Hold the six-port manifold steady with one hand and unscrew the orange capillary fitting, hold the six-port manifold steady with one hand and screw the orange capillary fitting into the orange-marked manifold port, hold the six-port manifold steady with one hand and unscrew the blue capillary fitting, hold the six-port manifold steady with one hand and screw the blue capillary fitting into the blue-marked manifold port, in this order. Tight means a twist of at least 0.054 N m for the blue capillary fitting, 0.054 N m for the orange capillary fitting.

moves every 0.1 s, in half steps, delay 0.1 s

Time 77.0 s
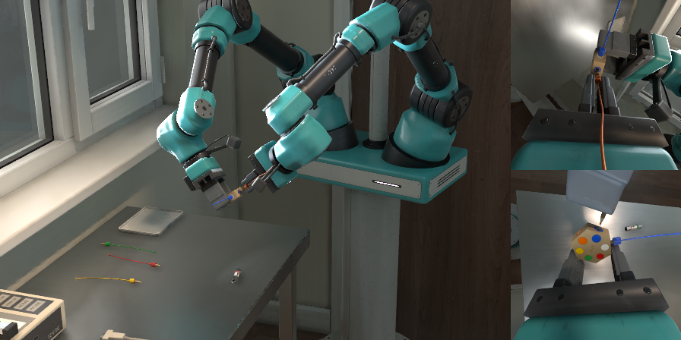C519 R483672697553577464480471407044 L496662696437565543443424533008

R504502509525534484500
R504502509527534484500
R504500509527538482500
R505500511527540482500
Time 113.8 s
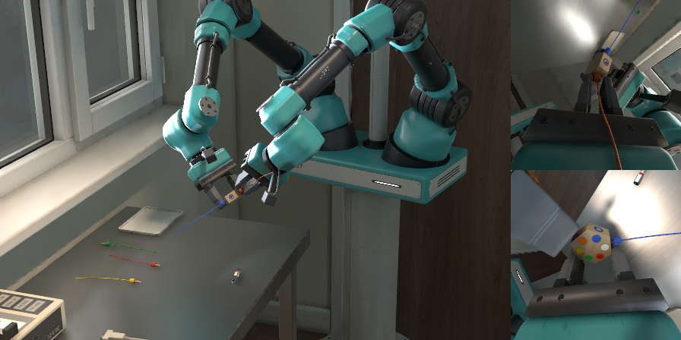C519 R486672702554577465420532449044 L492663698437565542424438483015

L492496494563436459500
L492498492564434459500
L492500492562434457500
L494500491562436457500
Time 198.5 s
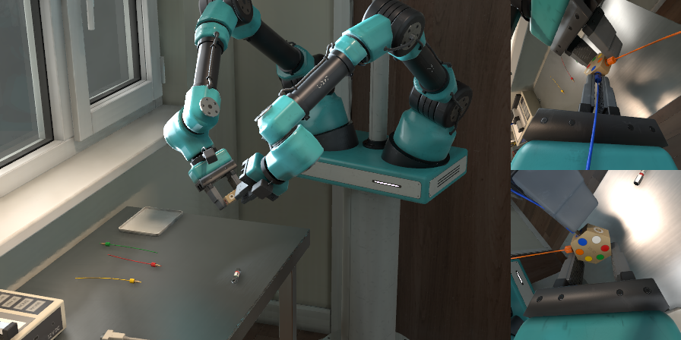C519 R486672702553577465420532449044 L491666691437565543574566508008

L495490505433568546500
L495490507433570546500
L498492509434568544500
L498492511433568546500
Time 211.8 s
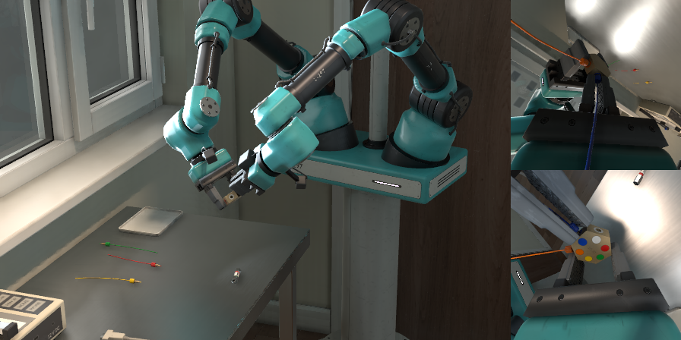C519 R486672701553577465420532449044 L489662694437565543476537410008

L505498511434566544500
L507500511440562542500
L506502507456544531500
L503502503475524516500
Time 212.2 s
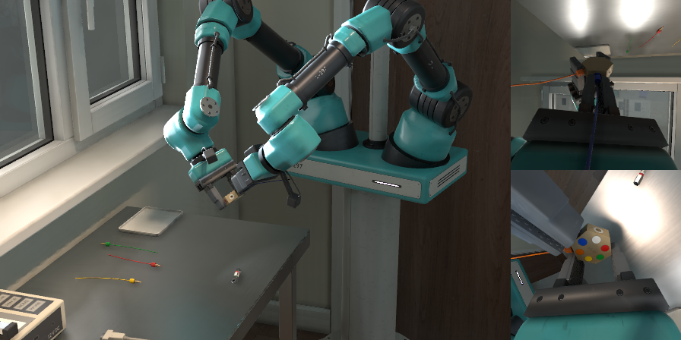C519 R486672701553577465420532449044 L490662697437565543433483427008

L500500502489512507500
hold
hold
L500502502490510509500
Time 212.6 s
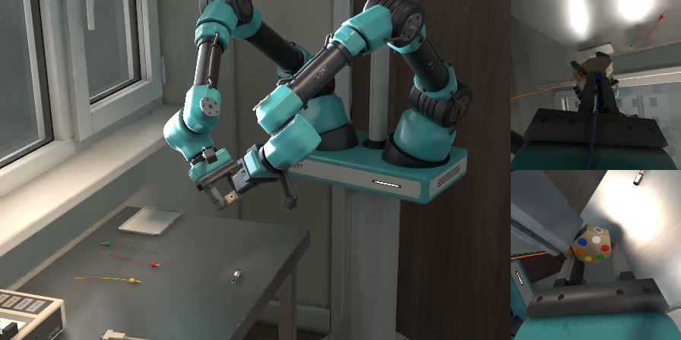C519 R486672701553577465420532449044 L490662697437565543429475434008

L503502503481520515500
L502502502486516509500
hold
hold
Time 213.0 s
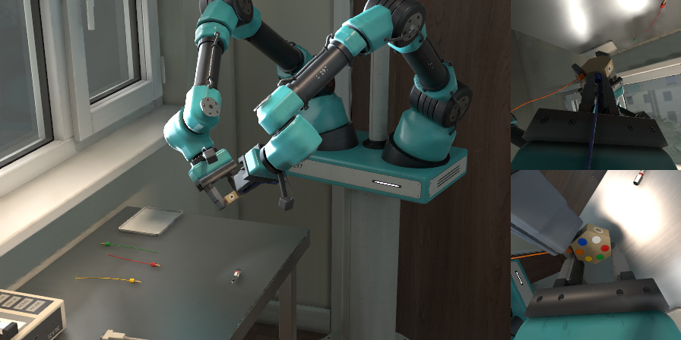C519 R486672701553577465420532449044 L491662697438565543425465444008

hold
L500500500500500500510
L500500500500500500508
hold
hold
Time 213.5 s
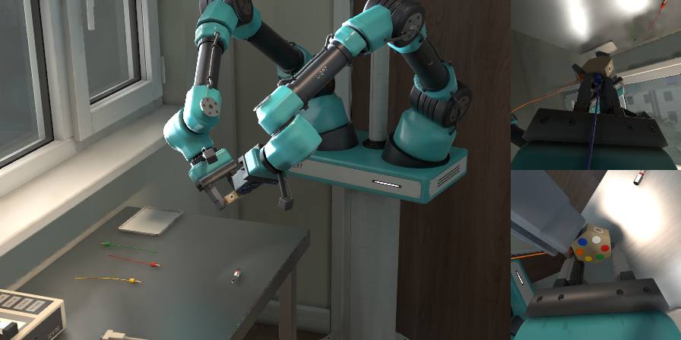C519 R486672701553577465420532449044 L491662697438565543425465444016

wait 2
L504496499500500500522
L507490496
L519472492
L528454489500498502500
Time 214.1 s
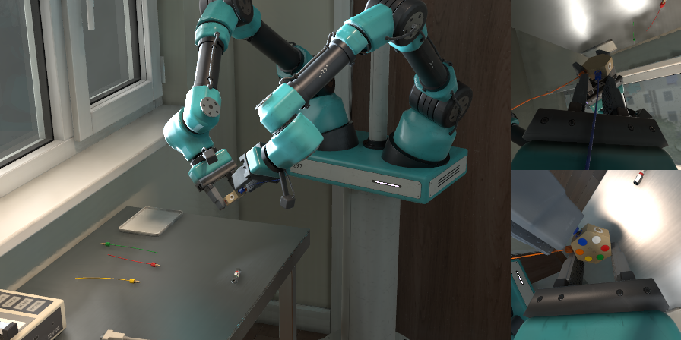C519 R486672701553577465420532449044 L492661697438565543425465444030

L539438489
L546426487500500500500
L554420477
R500500500502502500500 L561420470
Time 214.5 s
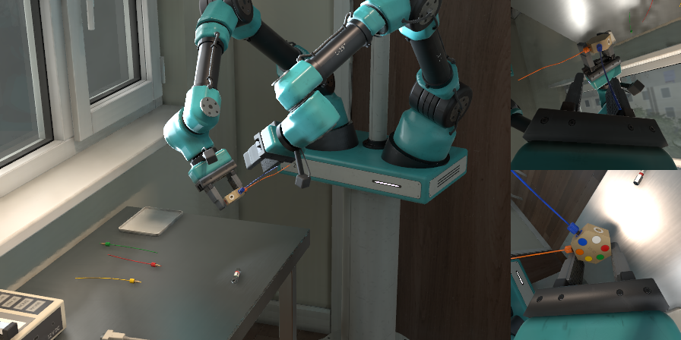C519 R486672701553577465420532449044 L501646694437565542426464444038

R502504498508510500500 L564424465
R502510498516518500500 L563426463
R503514497525526501500 L550444468
R503518497529536502500 L535462476
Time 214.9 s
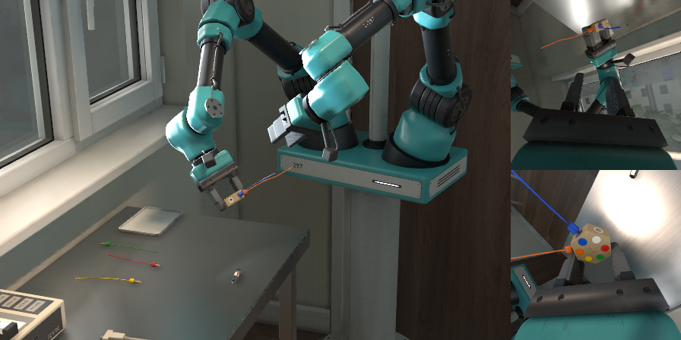C519 R487674701550580467416536460044 L514630686437565542426464443038

R503520495531540501500 L518480488
R503520497531542501500
R503520495531542503500
R505518495530542504500 L500500500
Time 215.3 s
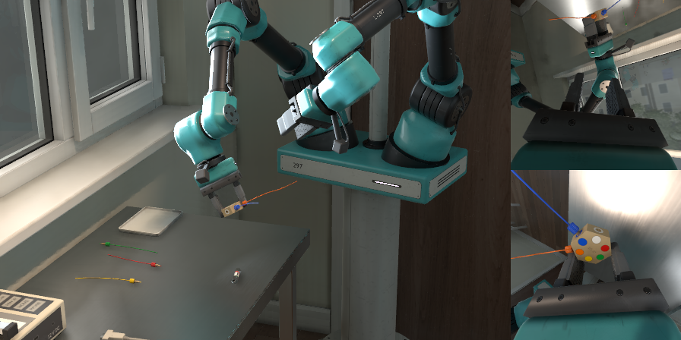C519 R487678700540588473409541497044 L518626684437565543425464444038

R503518495528544504500
R503520497526546506500
R503518497524546507500
R503518497524546507500
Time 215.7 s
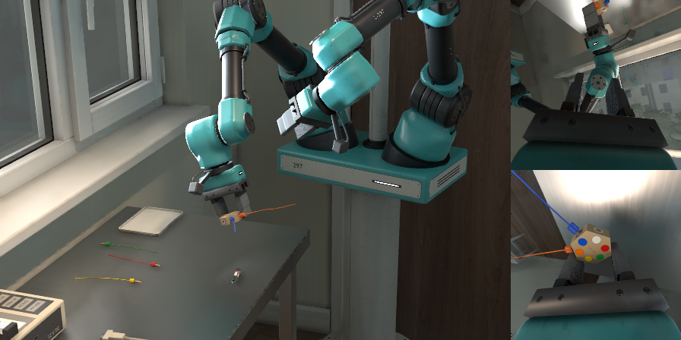C519 R488682699529594480413534535044 L518626684437565543425464444038

R503520497522546507500
R505520495521548510500
R503518495519548510500
R503518495519548510500
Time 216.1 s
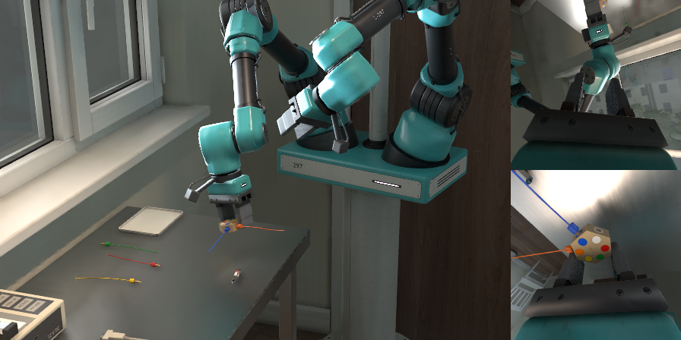C519 R489686698517598488430521568044 L518626684437565543425464444038

R503518497517548513500
R503518497515548513500
R503520497513546513500
R502524498511540512500
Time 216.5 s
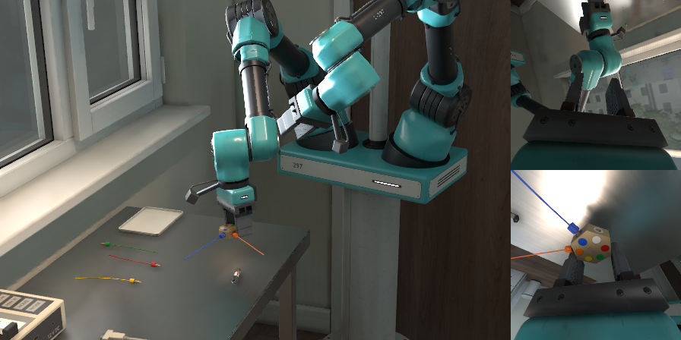C519 R489690698506600496458506590044 L518626684437565543425464444038

R502530498506526509500
R502536498503514503500
R500532500500506502500
R498520500
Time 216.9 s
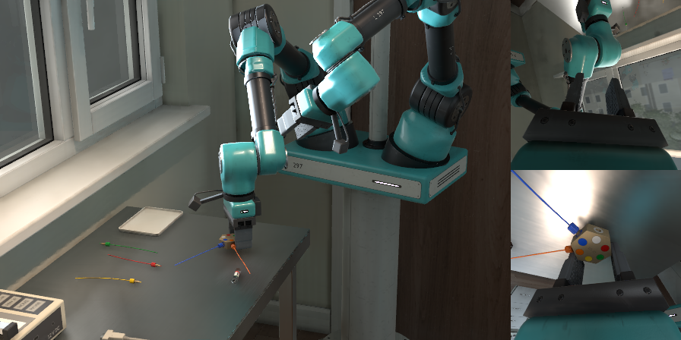C519 R490697697500600500474500596044 L518626684437565543425464444038

R500510502
R500504500500500500521
hold
hold
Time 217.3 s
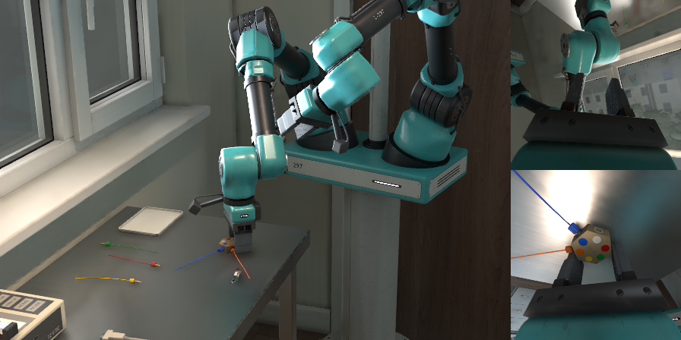C519 R490699697500600500474500597051 L518626684437565543425464444038

hold
hold
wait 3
R500494500
R500484500
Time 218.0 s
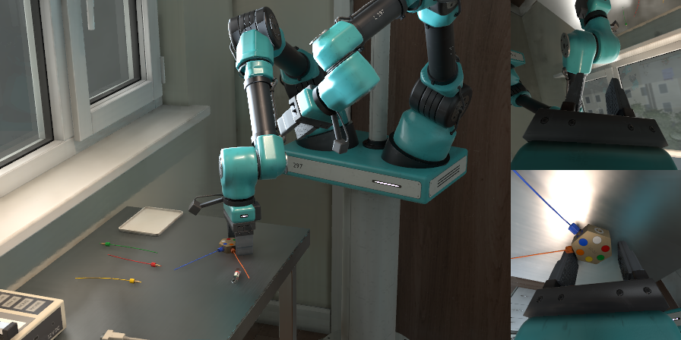C519 R490699697500600500474500597065 L518626684437565543425464444038

R500468500
R500450500
R500426500
R502412500
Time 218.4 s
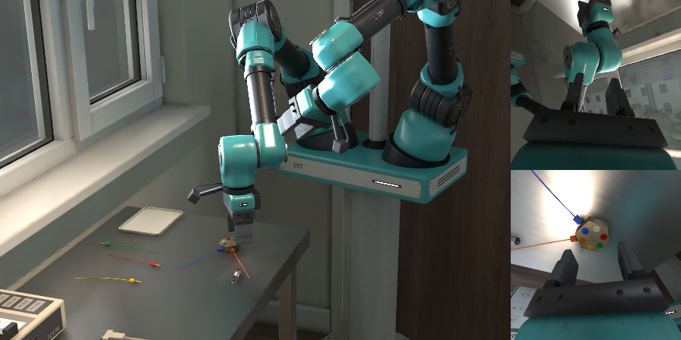C519 R490690697500600499474500597065 L518626684437565543425464444038

R502412500
R500430500
R498454500
R500476498
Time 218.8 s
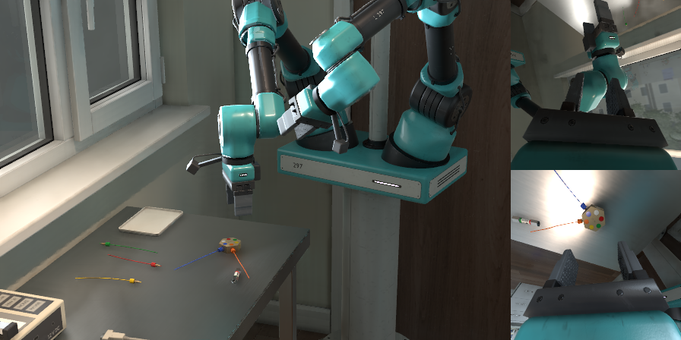C519 R490673697500600499474501597065 L518626684437565543425464444038

hold
R500498500
hold
hold
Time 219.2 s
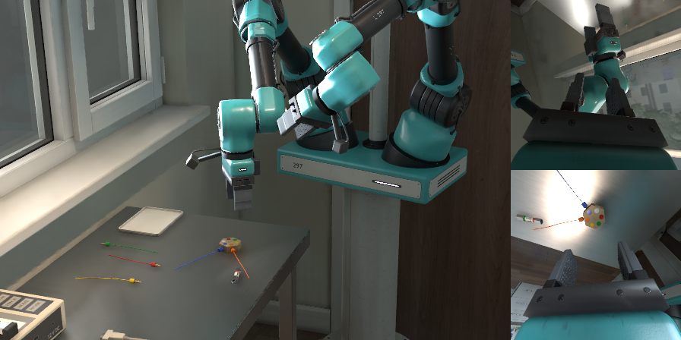C519 R490672697500600500474500597065 L518626684437565543425464444038

hold
hold
hold
hold
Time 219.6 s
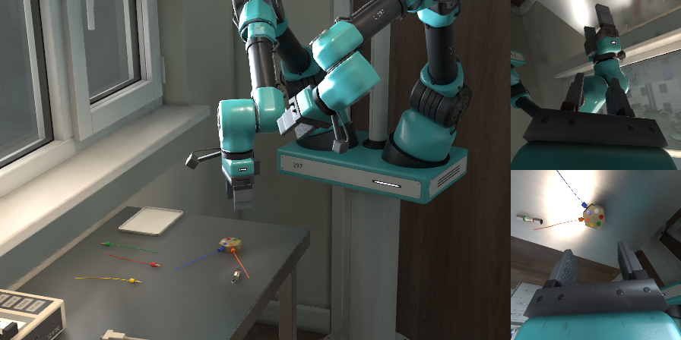C519 R490672697500600500474500597065 L518626684437565543425464444038

hold
hold
hold
hold
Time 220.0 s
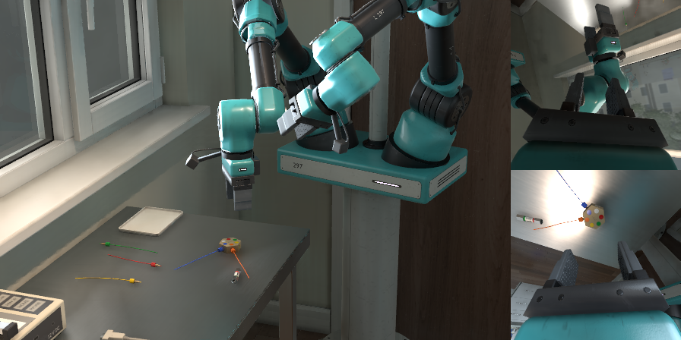C519 R490672697500600500474500597065 L518626684437565543425464444038

done
